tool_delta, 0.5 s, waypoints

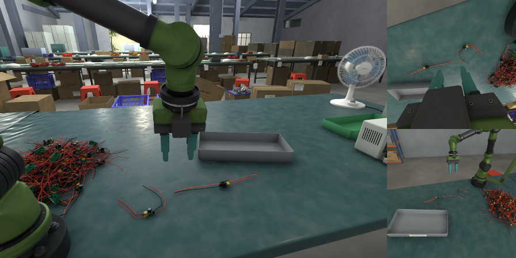R -34 220 380, -7 97 23, -99 -4 -17, 43. Camera 1175, 0 40 92, 100 0 0

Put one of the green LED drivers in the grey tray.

R502534549487521413500
